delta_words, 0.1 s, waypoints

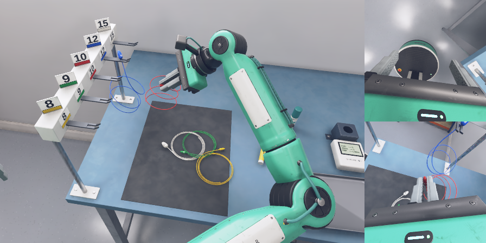R -37 493 549, -73 68 11, -19 -35 92, 8. L -497 612 301, 0 100 0, 88 0 47, 110. Camera 733, 2 76 65, 100 -2 0

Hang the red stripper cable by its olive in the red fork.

R left 31 up 40 near 19 tipnear 10 cw 8 tipleft 16 close 8 L right 0 tipaway 0
